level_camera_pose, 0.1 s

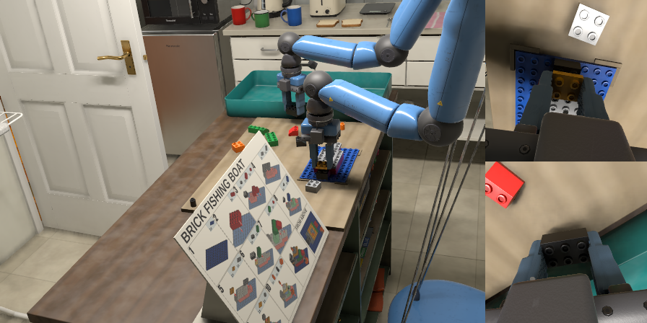R 91 734 1742, 0 100 0, -68 0 73, 47. L 135 733 1347, 0 100 0, -93 0 37, 31. Base. Camera 1657, -5 46 88, 99 11 0
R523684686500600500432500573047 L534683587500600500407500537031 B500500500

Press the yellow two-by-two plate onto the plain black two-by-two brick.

R523682686500600500432500573037 L534683587500600500407500537000
